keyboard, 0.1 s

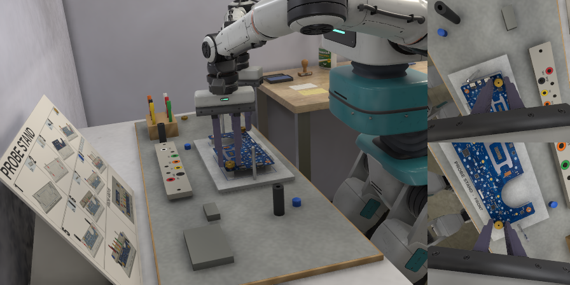R 43 396 1173, 0 100 0, -93 0 37, 29. L 1 396 931, 0 100 0, -100 0 -2, 29. Base. Camera 461, -3 35 94, 100 9 0

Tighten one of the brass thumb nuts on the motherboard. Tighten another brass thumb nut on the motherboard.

R> x29 L> x29
